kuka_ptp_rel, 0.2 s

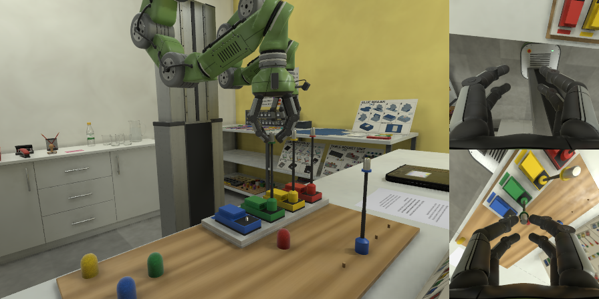R joints -5 -37 68 80 123 144 89, 394 -171 986, 0 0 -100, 78 63 0, 16, tips 18 -16 146, 18 16 146, -18 15 146, -18 -15 146. L joints -8 -66 51 123 54 -140 149, 221 180 993, 0 0 -100, -4 -100 0, 49, tips 18 33 147, 18 -32 147, -18 -32 147, -18 32 147. Torso joints 835. Base. Camera 727 -676 1057, -68 71 -17, 72 69 -3

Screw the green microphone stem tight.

R: PTP_REL {A1 -1.02, A2 -0.99, A3 3.63, A4 -3.98, A5 1.95, A6 -2.62, A7 -21.40}
R: GRIP(17.3)
L: GRIP(49.6)
